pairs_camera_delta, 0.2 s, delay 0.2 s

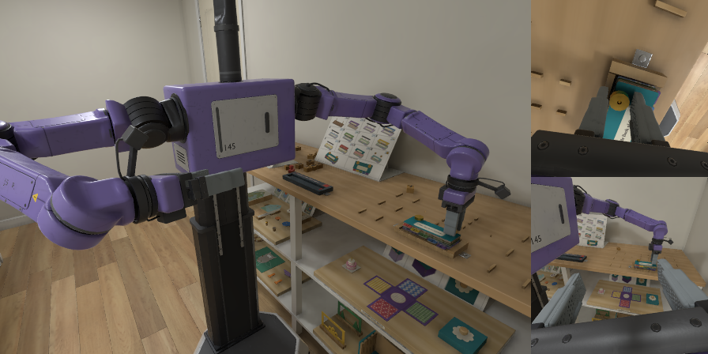R -82 1 512, 72 -21 66, 67 0 -74, 94. L 527 143 826, 4 94 35, -76 26 -59, 31. Base. Camera 505, -5 -93 -35

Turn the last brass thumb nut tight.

R: position x=+0 y=+0 z=+0 | L: position x=+0 y=+0 z=+0 rotation rx=-2.9 ry=-57.5 rz=-21.6 | base forward=+0 left=+0 turn_left=+0.0
